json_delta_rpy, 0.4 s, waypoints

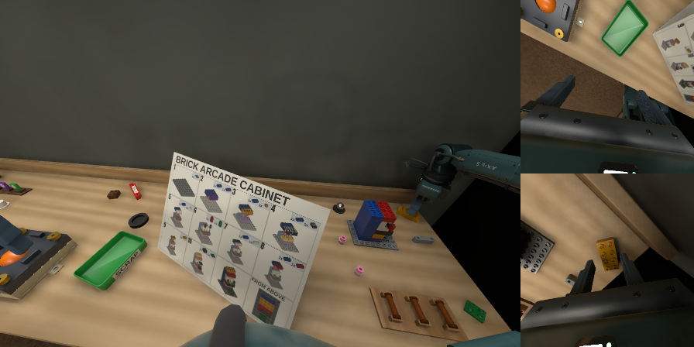R 463 -596 899, 0 0 -100, 62 -79 0, 46. L 321 399 1102, 1 -1 -100, 0 -100 1, 110. Base. Camera 116 -12 1356, 80 -11 -59, -14 -99 0

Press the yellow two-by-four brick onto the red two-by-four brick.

{"right": {"position": {"x": 1.6, "y": -2.5, "z": -20.0}, "rotation": {"roll": -0.1, "pitch": 0.0, "yaw": 0.5}, "grip": 0.39}, "left": {"position": {"x": 0.1, "y": 0.0, "z": -0.1}}}
